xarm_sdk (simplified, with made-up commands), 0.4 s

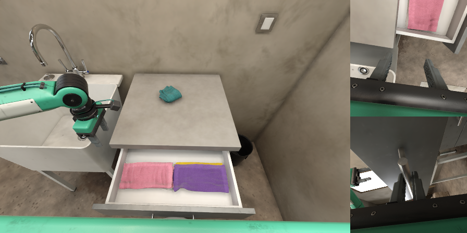R 192 -29 761, 82 57 -9, -9 -3 -100, 12. L 434 276 1003, 0 0 -100, -100 1 0, 60. Base. Camera 129 2 1459, 66 1 -75, 2 -100 0
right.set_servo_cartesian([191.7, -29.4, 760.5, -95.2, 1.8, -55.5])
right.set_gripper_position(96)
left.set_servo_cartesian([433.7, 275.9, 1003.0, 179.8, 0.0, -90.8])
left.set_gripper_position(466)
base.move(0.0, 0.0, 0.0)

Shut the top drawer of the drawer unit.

right.set_servo_cartesian([245.8, -29.8, 760.0, -95.6, 0.8, -55.4])
right.set_gripper_position(0)
left.set_servo_cartesian([434.7, 275.7, 1002.6, 179.7, 0.0, -90.8])
base.move(0.1, 0.0, 0.0)
